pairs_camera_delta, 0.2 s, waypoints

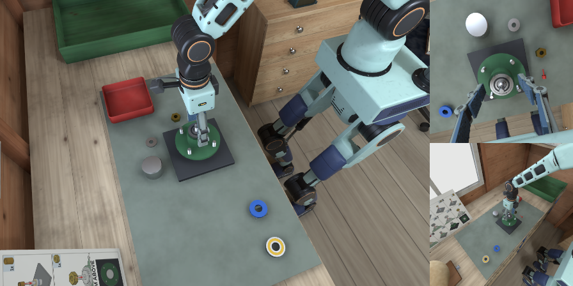R -47 -41 754, -2 52 85, -36 -80 48, 76. Base. Camera 748, 3 -52 -85

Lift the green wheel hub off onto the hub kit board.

position x=+0 y=+9 z=+14 rotation rx=-0.1 ry=-0.1 rz=+0.1 | base forward=+0 left=+0 turn_left=+0.0
